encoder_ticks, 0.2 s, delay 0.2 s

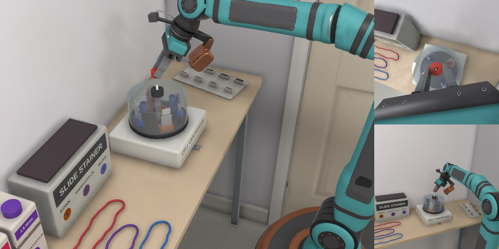R joints 20 -10 104 20 63 137, 626 -137 245, 48 15 -87, 29 -96 0, 29. Camera 343 1014 943, 14 -79 -60, -99 -17 0
2280,1929,3236,2275,2761,3609,29

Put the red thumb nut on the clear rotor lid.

2273,1925,3261,2278,2741,3604,0
